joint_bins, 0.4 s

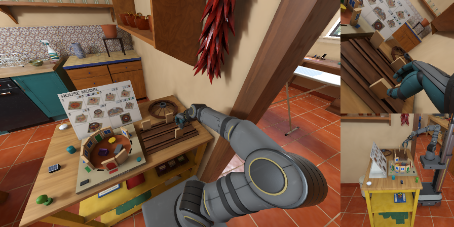R joints -43 -27 -63 127 -14 31 -18, 408 -129 121, 2 0 -100, 100 4 2, 28, tips 12 19 105, 18 60 105, 4 60 105. Torso joints 473. Base. Camera 15 122 614, 68 -33 -65, -43 -90 0

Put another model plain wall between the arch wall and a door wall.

126 129 123 132 128 123 126 90 128 128 128 128 128 128 128 128 128 128 128 128 128
